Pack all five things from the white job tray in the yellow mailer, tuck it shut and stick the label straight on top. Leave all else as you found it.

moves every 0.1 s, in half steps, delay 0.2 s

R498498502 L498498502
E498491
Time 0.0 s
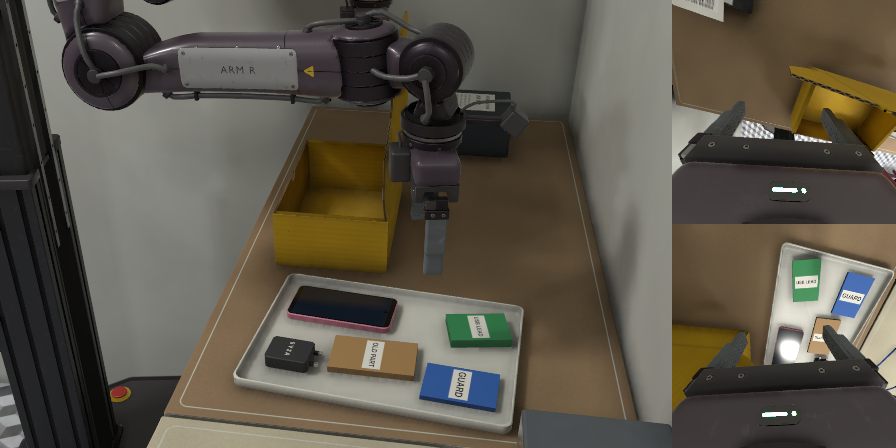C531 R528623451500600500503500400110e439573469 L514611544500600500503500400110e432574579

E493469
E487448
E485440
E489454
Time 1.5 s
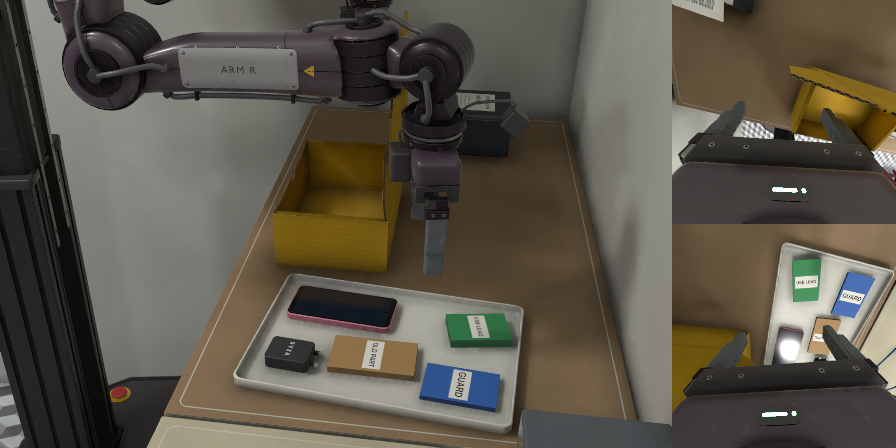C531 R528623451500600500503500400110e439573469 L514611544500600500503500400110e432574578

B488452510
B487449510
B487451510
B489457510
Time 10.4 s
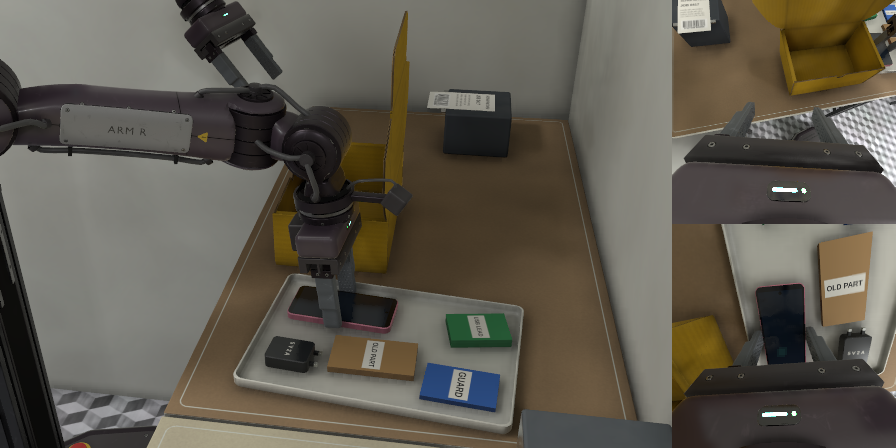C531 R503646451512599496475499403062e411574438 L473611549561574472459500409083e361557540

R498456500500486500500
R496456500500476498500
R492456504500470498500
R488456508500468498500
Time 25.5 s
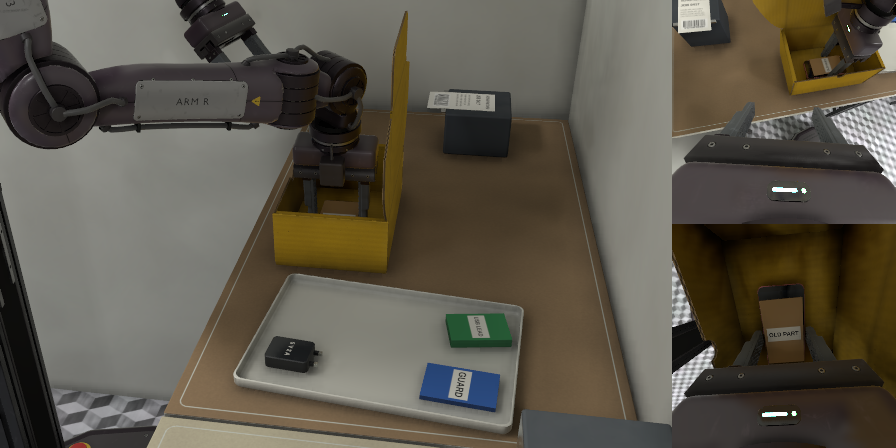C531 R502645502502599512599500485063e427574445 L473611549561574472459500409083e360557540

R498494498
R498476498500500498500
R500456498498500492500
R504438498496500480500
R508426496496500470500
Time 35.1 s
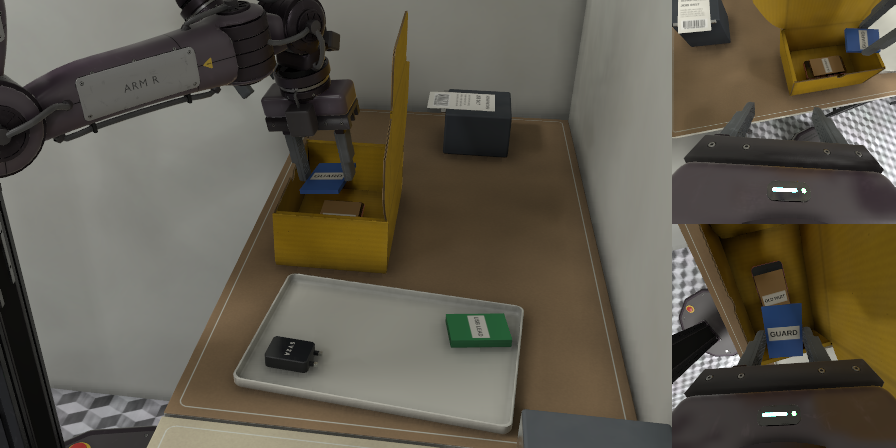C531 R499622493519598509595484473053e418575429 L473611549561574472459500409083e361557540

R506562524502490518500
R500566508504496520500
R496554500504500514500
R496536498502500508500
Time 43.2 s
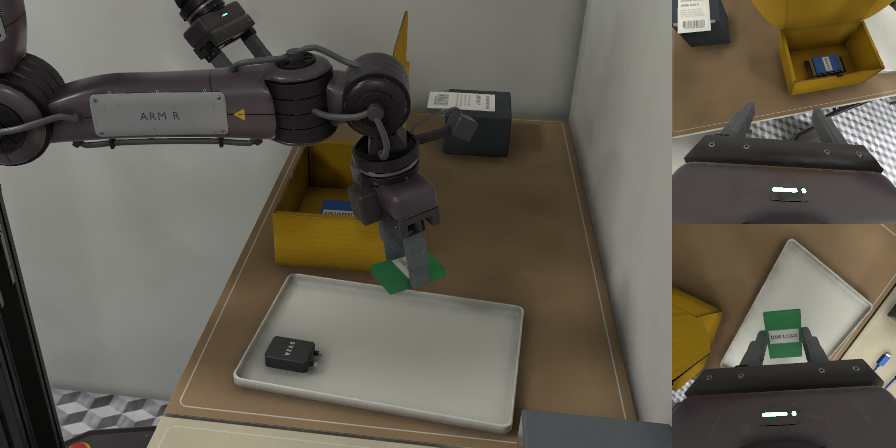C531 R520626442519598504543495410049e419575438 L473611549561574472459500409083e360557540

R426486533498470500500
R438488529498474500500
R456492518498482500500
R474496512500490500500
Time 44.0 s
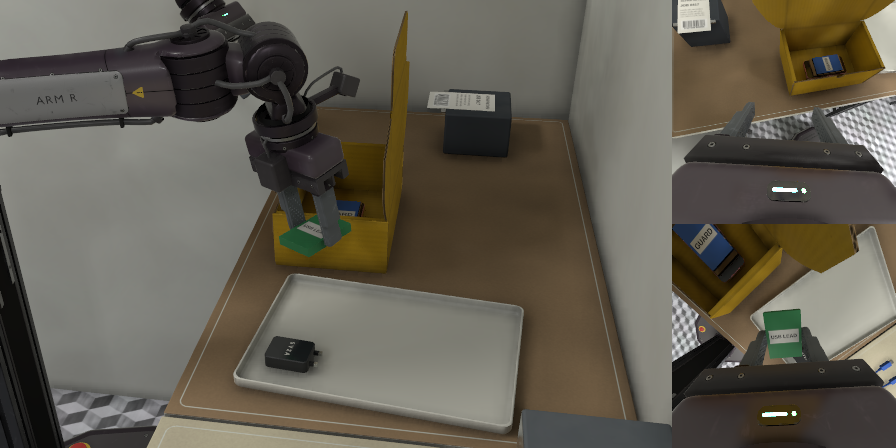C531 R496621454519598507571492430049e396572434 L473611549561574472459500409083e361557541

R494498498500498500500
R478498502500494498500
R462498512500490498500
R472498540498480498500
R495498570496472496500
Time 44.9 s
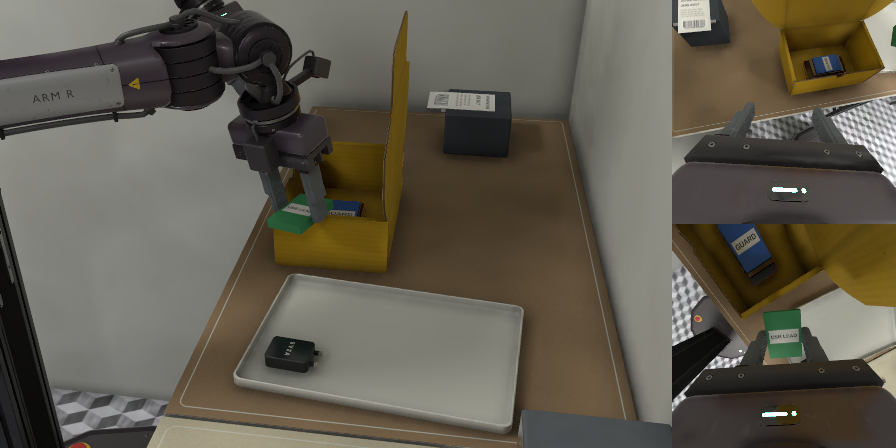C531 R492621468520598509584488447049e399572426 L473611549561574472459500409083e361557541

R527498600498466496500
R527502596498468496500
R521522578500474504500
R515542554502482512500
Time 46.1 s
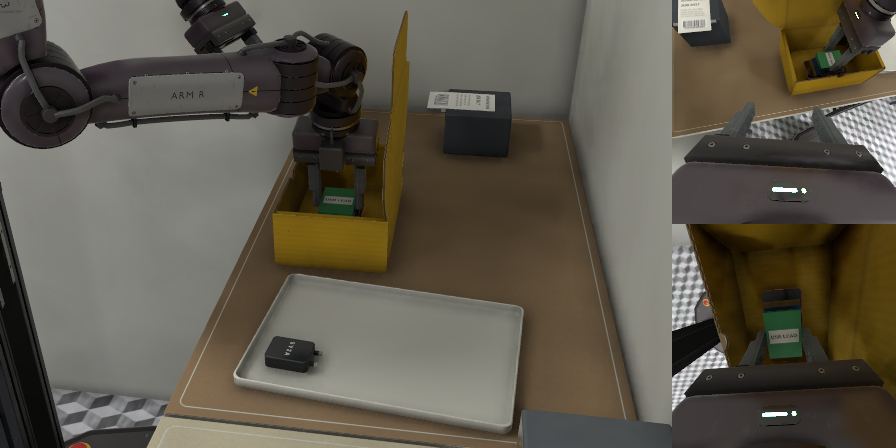C531 R502639502502599515599500485049e426574446 L473611549561574472459500409083e360557540

hold
hold
hold
R498496498
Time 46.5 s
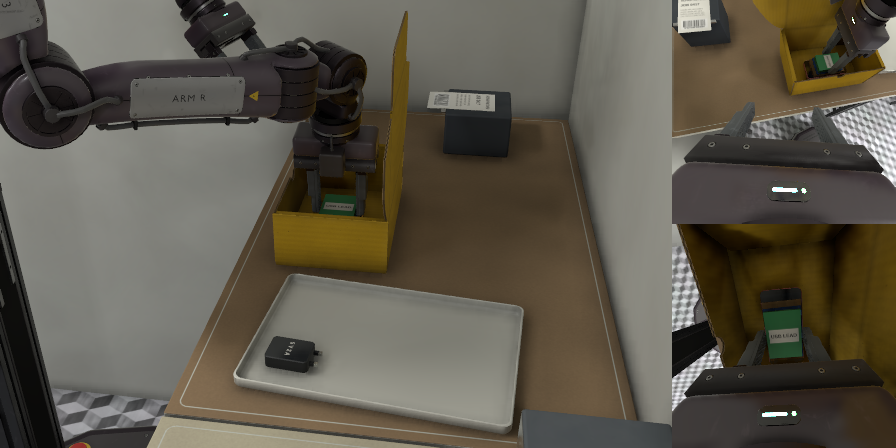C531 R502641502503599515599500484057e426574446 L473611549561574472459500409083e360557540

R498476498500500498500
R500452498500500494500
R502428496498498482500
R504414488496502476497
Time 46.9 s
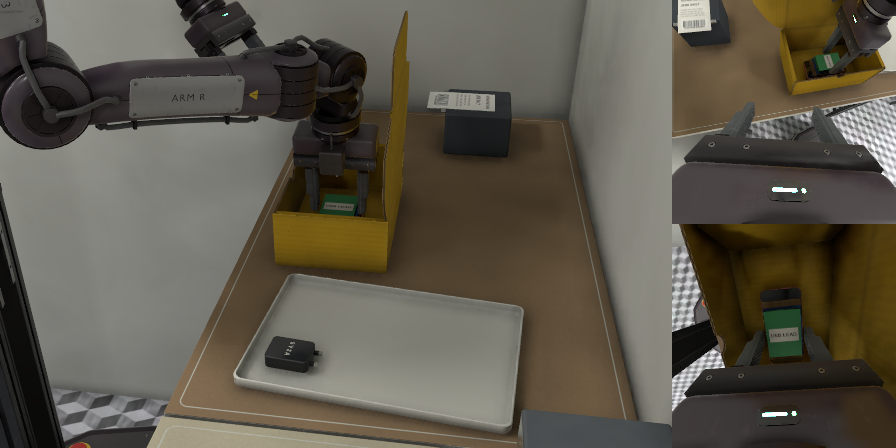C531 R502639502503599515599499484057e425574445 L473611549561574472459500409083e360557540

R496430466498512482500
R487456442502524492500
R483482422504532498500
R481496410504536502497
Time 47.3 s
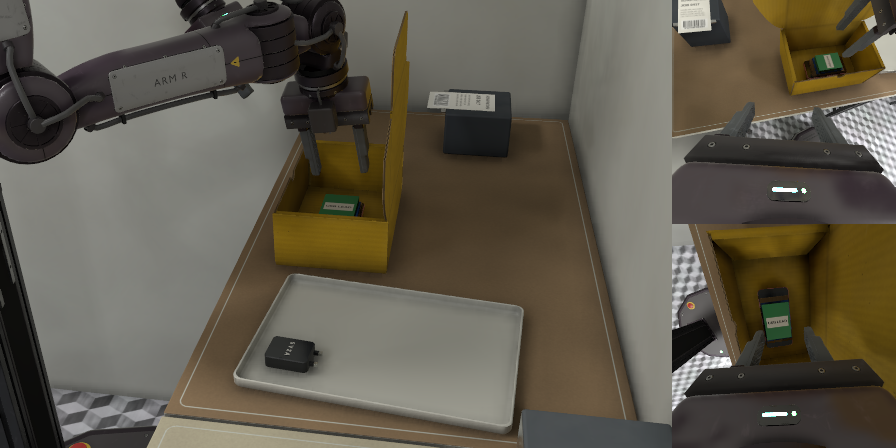C531 R503623499517598513597485481057e422575436 L473611550561574472459500409083e360557540

R479502408504536504500
R479502408504536504500
R479502408504536504500
R481504410504536506500
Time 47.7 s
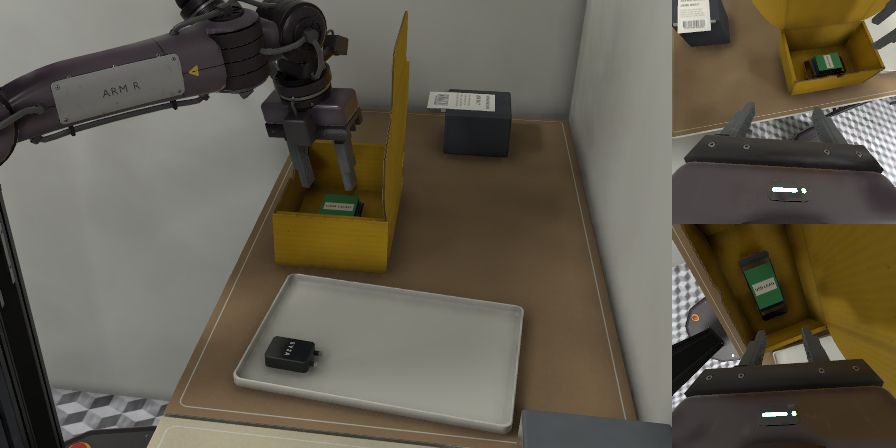C531 R499621481520597511589487456051e410574430 L473611549561574472459500409083e360557540

R483506418504538506500
R483508430504538504500
R487506442502536504500
R490506450500536504500
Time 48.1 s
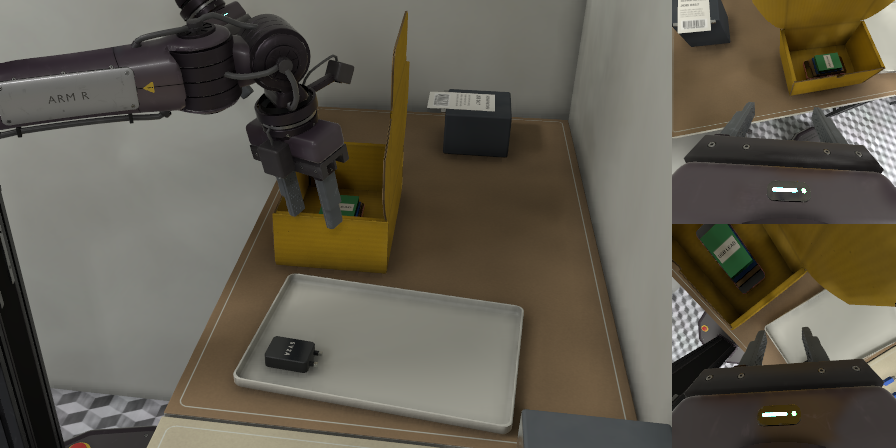C531 R495622461519598509573492433051e398572433 L473611549561574472459500409083e361557541

R492508454500538504500
R490510456502536504500
R490508456502536504500
R492508456500538504500
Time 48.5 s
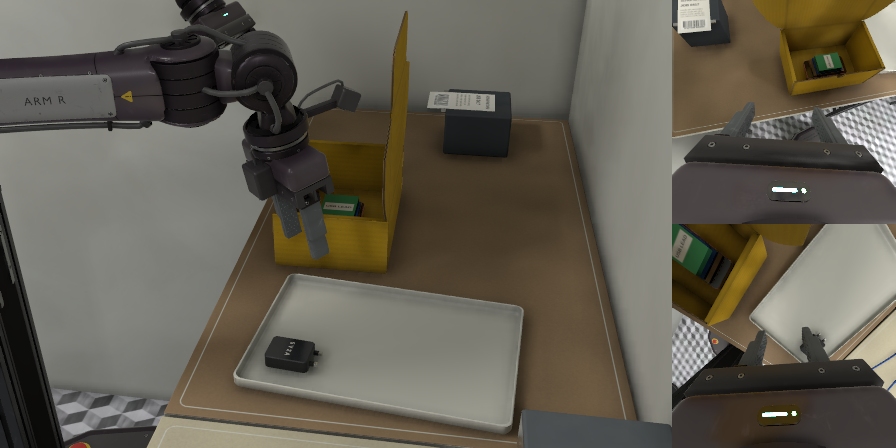C531 R493623450518598506552495415051e394571434 L473611549561574472459500409083e361557541

R492510456500538504500
R490510454502536504500
R490508454502536504500
R490510456500536504500
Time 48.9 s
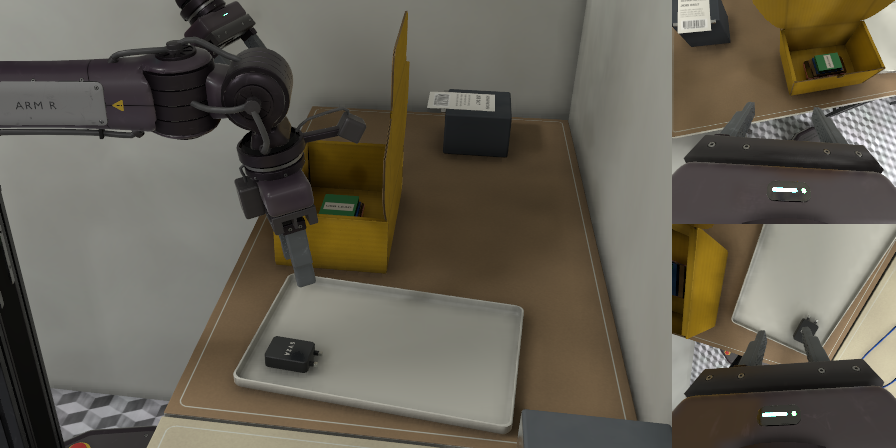C531 R491626440516599502525498403051e392570435 L473611549561574472459500409083e361557541

R492514460500534504500
R492518468502528502500
R496526480502516500500
R498530492
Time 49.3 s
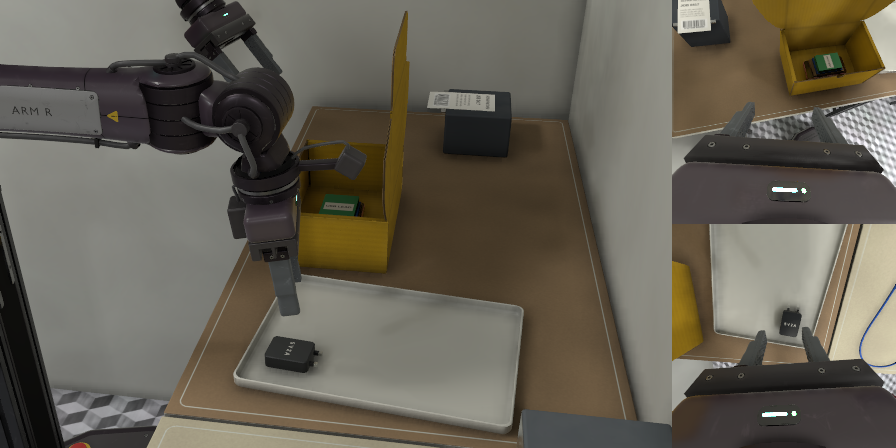C531 R489628432513599499502499400051e393570438 L473611549561574472459500409083e361557541

R498520500
R498506500498500500500
hold
hold
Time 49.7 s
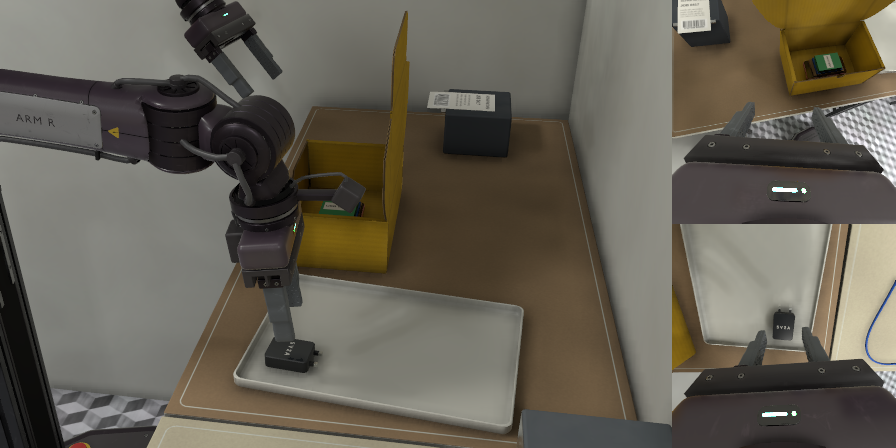C531 R489634428512599499491500400051e393570441 L473611549561574472459500409083e361557541

R496510502500506500500
R496524502500514500500
R496532502500518500500
R496534502500520500500e508500514
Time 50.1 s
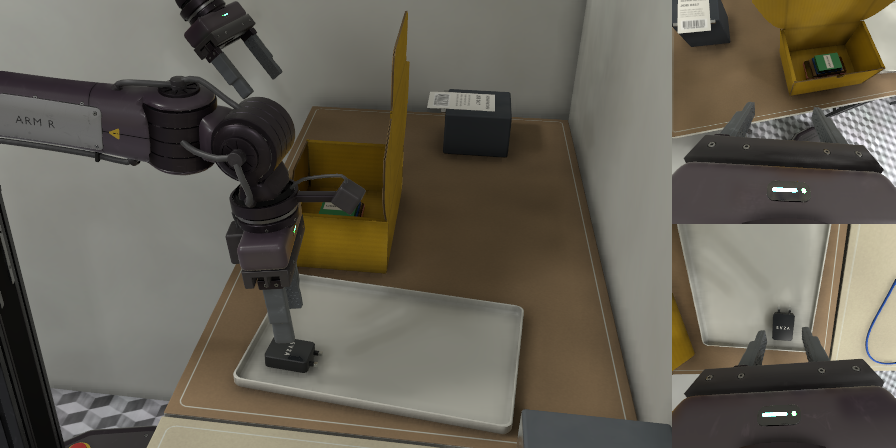C531 R489635428512599498489500401051e393570440 L473611549561574472459500409083e361557541

R496530502500514500500e508500516
R498524502500506500500e504502512
R498522500e504502508
R498520500e504500508
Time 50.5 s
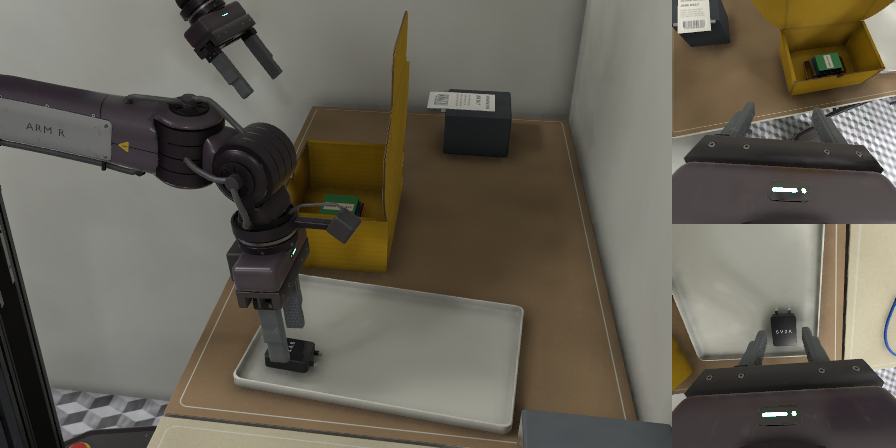C531 R488642429512599497477500403051e395570442 L473611549561574472459500409083e361557540

R498512500e502500504
Re500500502
hold
R498498500500500500497
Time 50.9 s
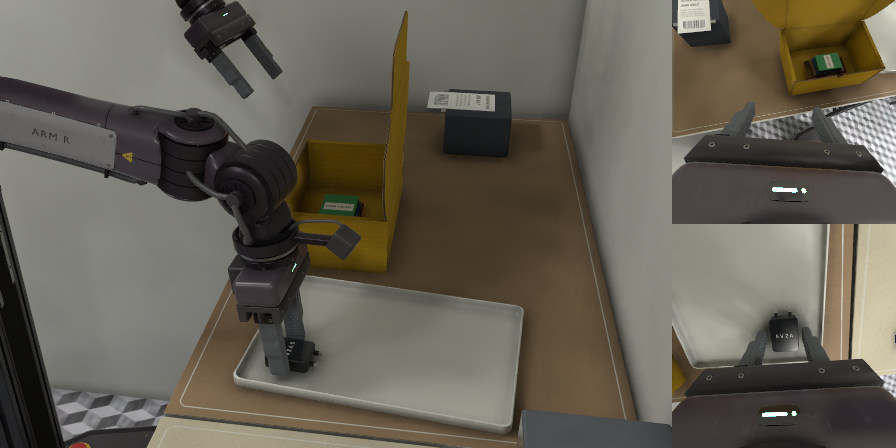C531 R488646429511599497476500403051e396571443 L473611549561574472459500409083e361557540

hold
hold
hold
R498500498500500498497
hold
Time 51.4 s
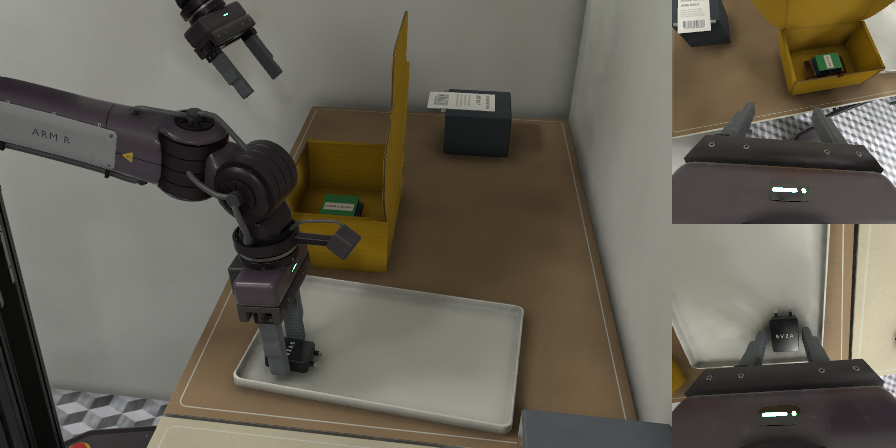C531 R488646429511599497476499403048e396571443 L473611549561574472459500409083e361557540

R498498500500500500497
hold
R500500500500500500497
hold
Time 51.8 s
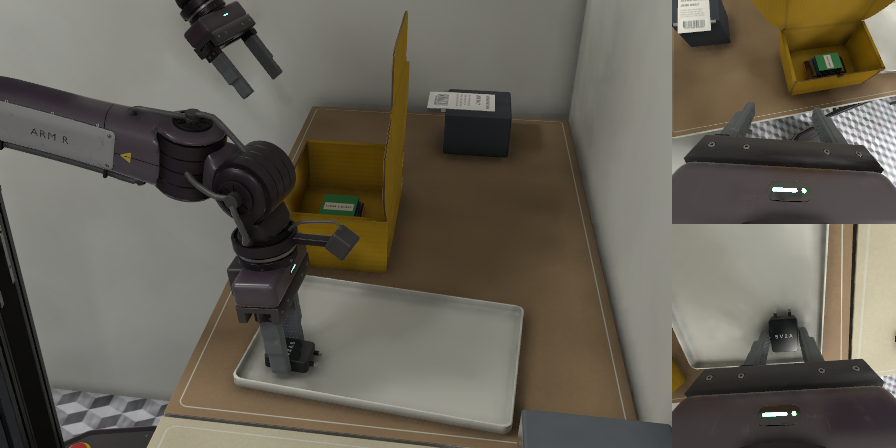C531 R488646429512599497476500403042e395571444 L473611549561574472459500409083e361557540

R498498500500500500497
R498498500
R498496500500500500497
R498478498
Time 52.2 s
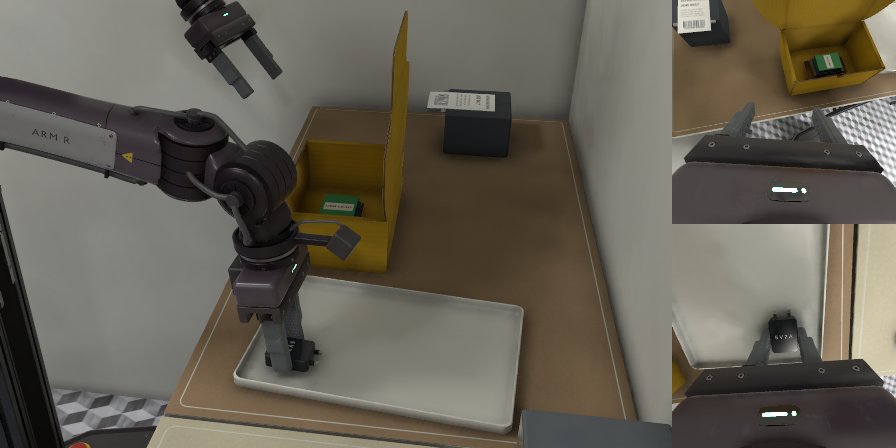C531 R488646429512599497476500403038e396571443 L473611549561574472459500409083e361557540

R498460500
R500450506498492498500
R502448512496484498497
R504460516494476498500
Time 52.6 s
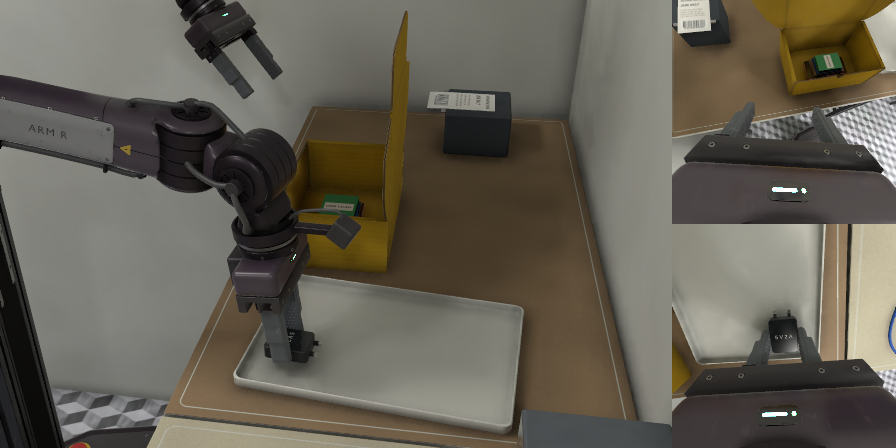C531 R488642429512599496476499403037e394571442 L473611549561574472459500409083e361557540

R506472520492470496500
R504476524490466496500
R504476526490466496500
R506478526490466496500
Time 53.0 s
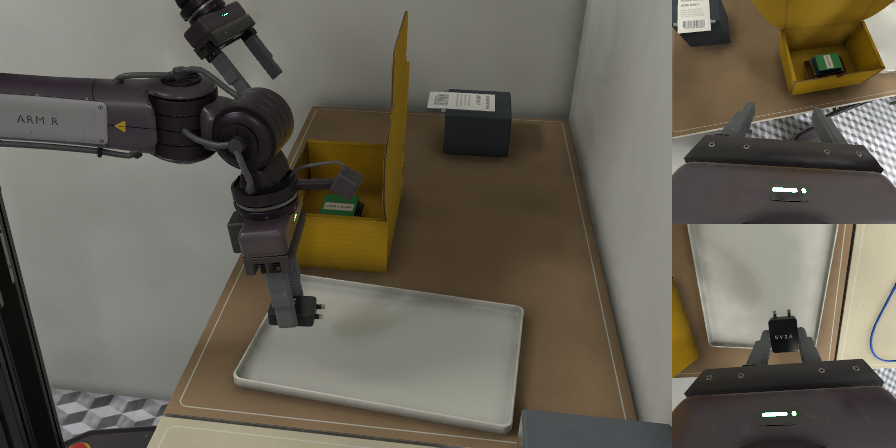C531 R489633432515599494493495400037e393570432 L473611549561574472459500409083e361557540

R506476526490466496500
R506476524490466496500
R506476526490466496500
R506478526490466496500
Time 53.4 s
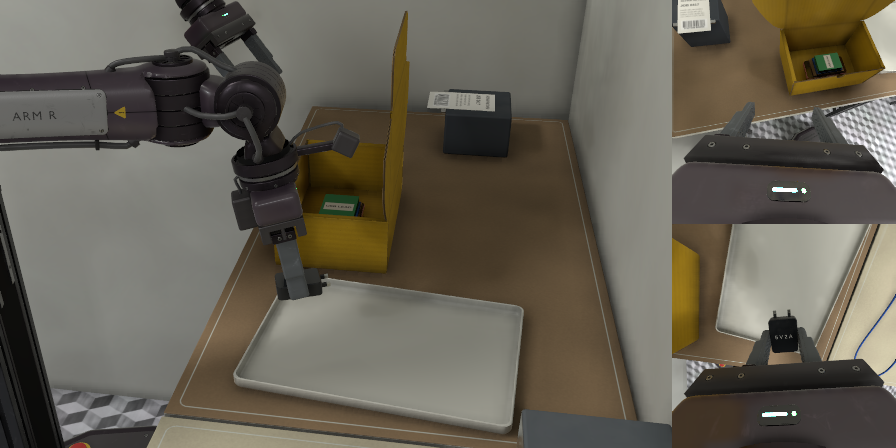C531 R491628438520598490519487403037e394569419 L473611549561574472459500409083e361557541

R506478524492468496500
R504482520494474496500
R502484516494480498500
R500490512496486498500
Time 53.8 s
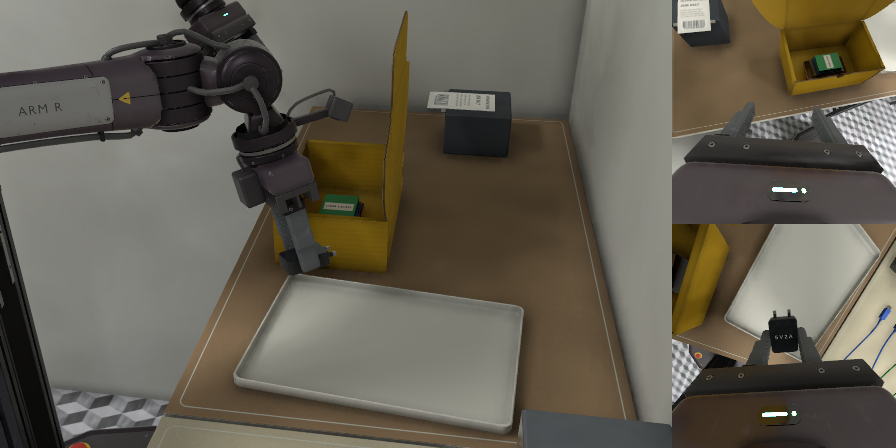C531 R493623444525596489542479412037e399567409 L473611549561574472459500409083e361557541

R500494506498492498500
hold
hold
hold
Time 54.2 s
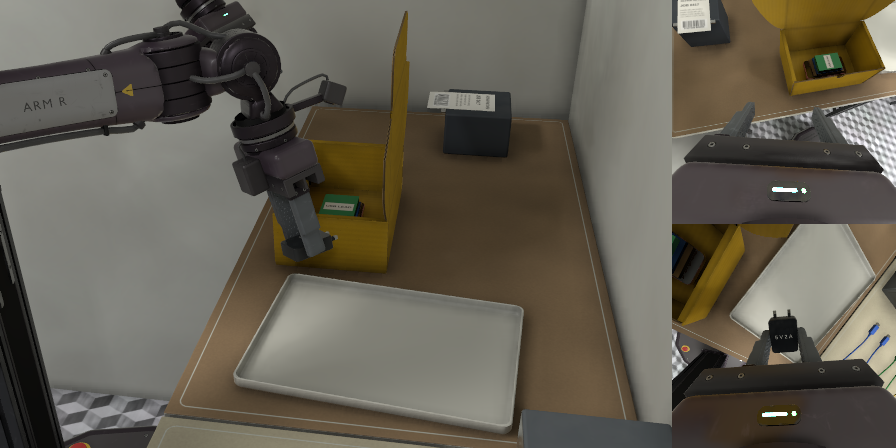C531 R493621446528595488552475418037e402566405 L473611549561574472459500409083e361557540

R500498516500494500500
R504498534502486500500
R508500552502476502500
R511500568502470502500
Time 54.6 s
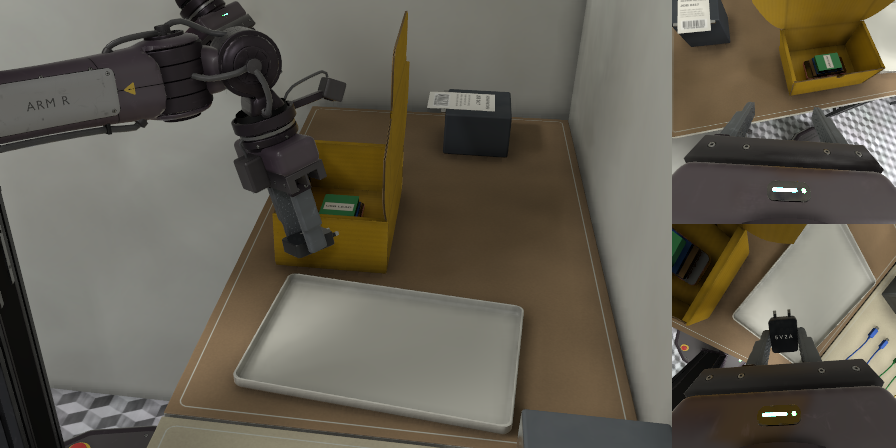C531 R494621449528595490554475420037e403566405 L473611549561574472459500409083e361557540

R511498580504466502500
R511498584504464502500
R511498586504462502500
R513498586504462500500
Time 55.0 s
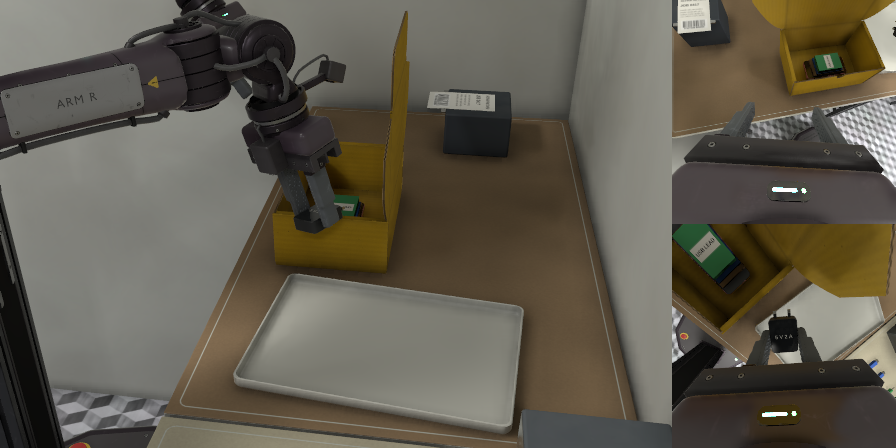C531 R496621464528596498572478434037e407570411 L473611549561574472459500409083e361557540

R511498586504462500500
R511498584504462502500
R511498586504462502500
R511500582504464502500
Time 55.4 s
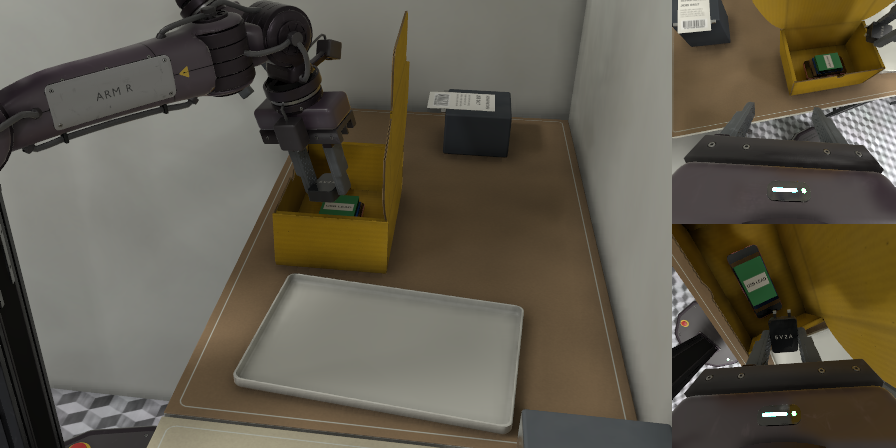C531 R500621483526596509588480458037e413573421 L473611549561574472459500409083e361557540

R509512570504468506500
R507526556506474512500
R502544532506484518500
R498554510504496522500
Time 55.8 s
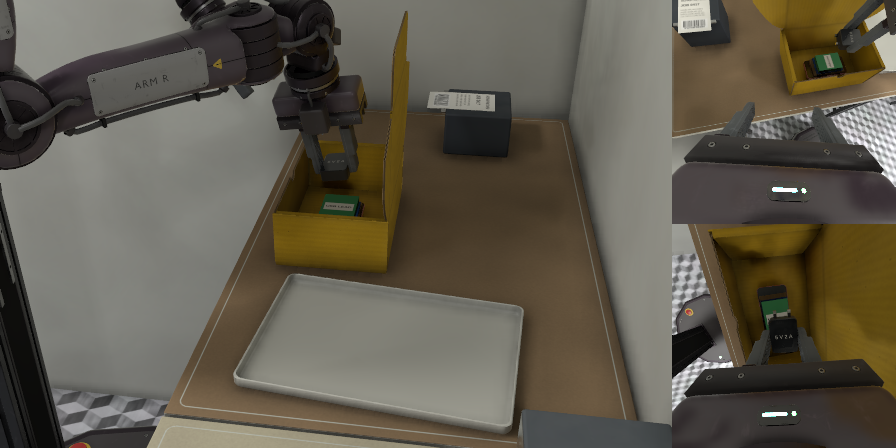C531 R502623500518597517597485482037e419575435 L473611549561574472459500409083e360557540

R498546500504500518500
R498534498502500510500
R498526498
R498522496500502500508
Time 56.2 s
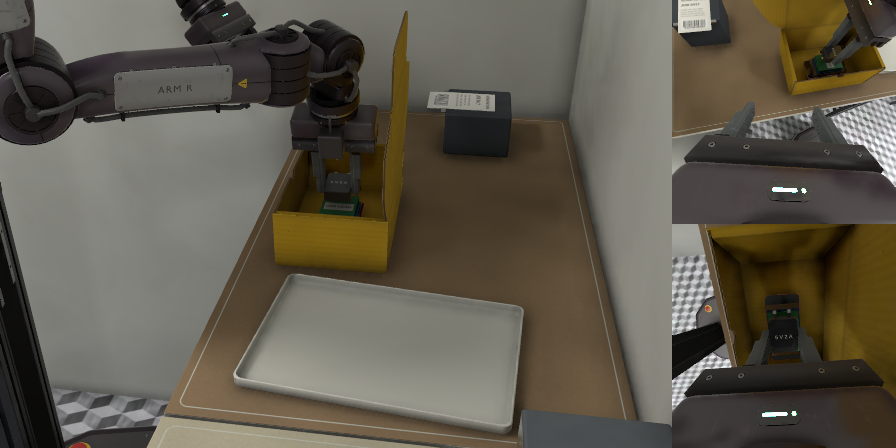C531 R502634503504598521599499486037e421574448 L473611550561574472459500409083e360557540

R498512496
hold
R498500498
hold
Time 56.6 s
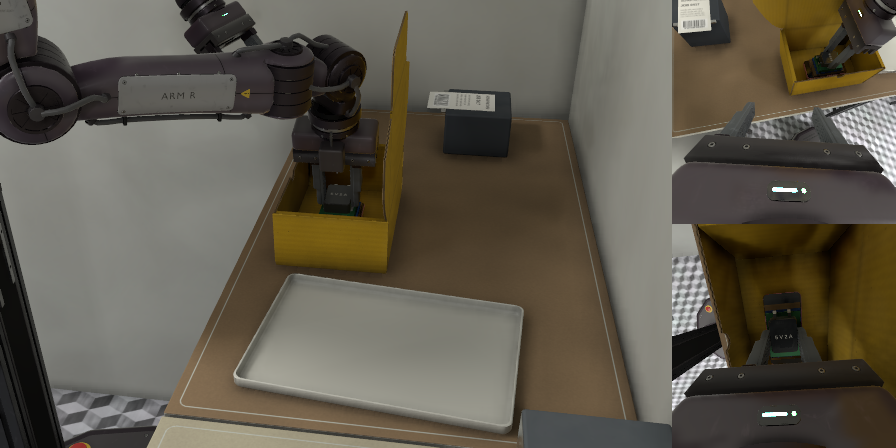C531 R502638503503598521599500485037e422574448 L473611549561574472459500409083e360557540

hold
hold
hold
R498496498
R498480498500500498500
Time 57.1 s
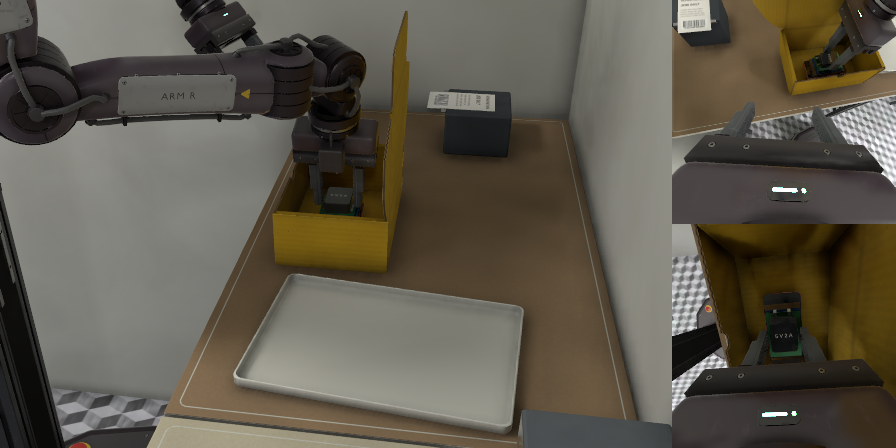C531 R502638503503598521599500485045e422574448 L473611549561574472459500409083e360557540

R500462500500500494500 L500498498500502500460
R504450498498500482500 L512498502500508500460
R508444496496500472497 L530498506500514500460
R506446490496500468500 L550500510500522500500
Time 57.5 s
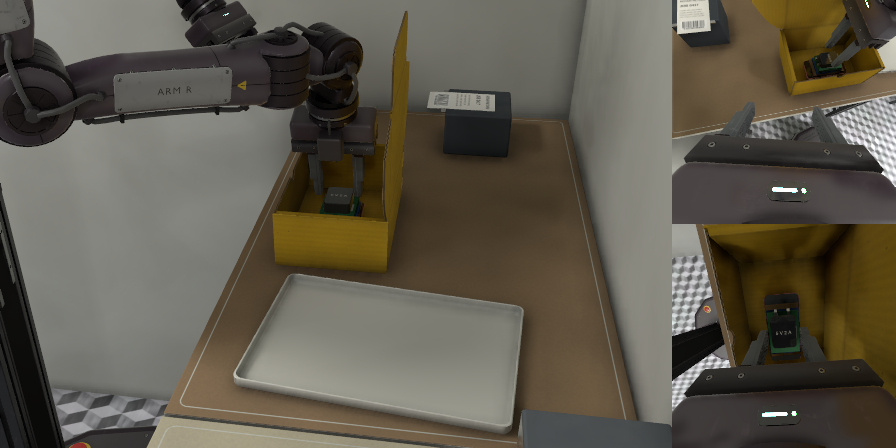C531 R503632503507598521599496485045e421574447 L474611549561574471457500409083e361557541

R504452478498498468500 L564500513498528500500
R498468450508496474497 L574498515498534498460e603534613
R491480422518492480500 L578496517500536498473e607510635
R487488406522492482497 L576496517500536500500e609484643
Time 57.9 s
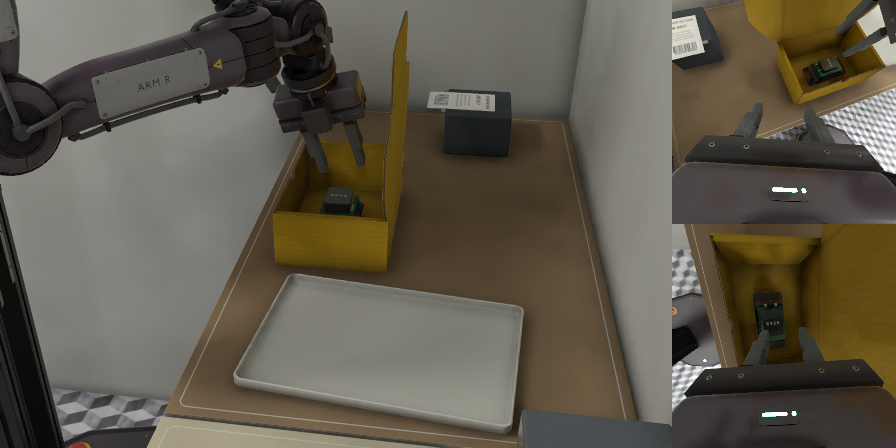C531 R504622501527594518596475486042e422575431 L484611552556574462444499417060e374566557

R487492400520492484500 L574496519498536500500e617466629
R487496400518492484497 L574492515498536498500e623458603
R489496400520492484500 L572490511498538498500e625454575
R495490400522492484500 L562484501500536500500e617450553
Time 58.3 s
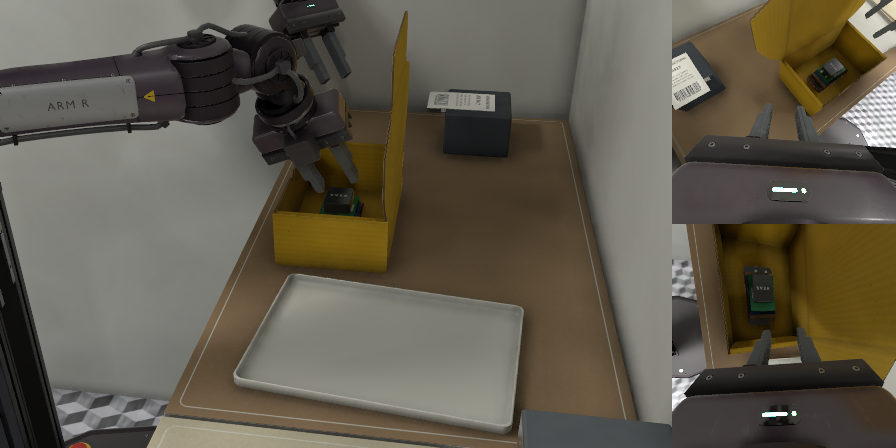C531 R502619482539586533592463487036e399572428 L502611556544573447424499435033e398564586

R499482406522492488500 L550478494500536498500e606448535
R505472430522492502500 L536474488500536498500e598450521
R514464456520494516500e579514435 L530472486498536498500e594450511
R524458476516496526500e601506411 L528472484498536498500e596448501
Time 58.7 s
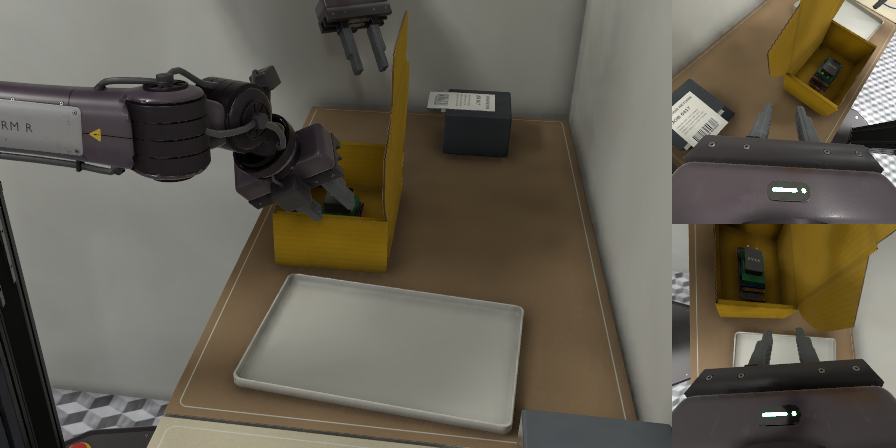C531 R501617461546575548588455486033e393570428 L516608557527572436409499459033e423553598

R530454488516496532500e613490399 L528470482500536498500e598444491
R532450494516496532500e615470393 L526468478500536500500e596434485
R530450496514496530500e609450393 L522470478498534500500e594422481
R526454496512496528500e599442411 L518472484500530498500e586422473
